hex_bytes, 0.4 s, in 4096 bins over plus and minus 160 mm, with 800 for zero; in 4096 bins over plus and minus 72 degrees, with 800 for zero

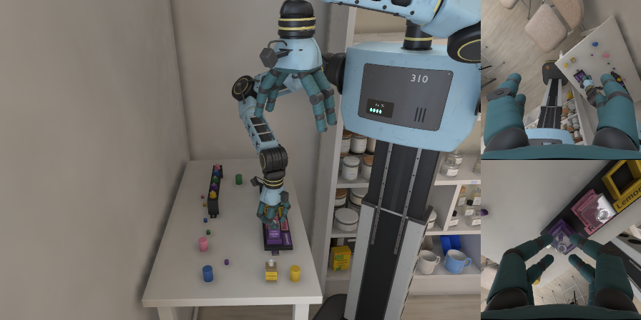R 80 648 827, 1 100 0, 70 -1 71, 22, tips 19 -19 130, 19 20 130, -19 20 130, -19 -19 130. L 89 199 559, 0 100 0, -77 0 64, 112, tips 19 66 131, 19 -66 131, -19 -66 131, -19 66 131. Base. Camera 741, -2 46 89, 100 4 0

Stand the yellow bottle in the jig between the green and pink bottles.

5B54F07328047FF849BA17F37DE80D80080780D80081280D8007E6808800800800800800800000800800800800800800800800800800800800800800800
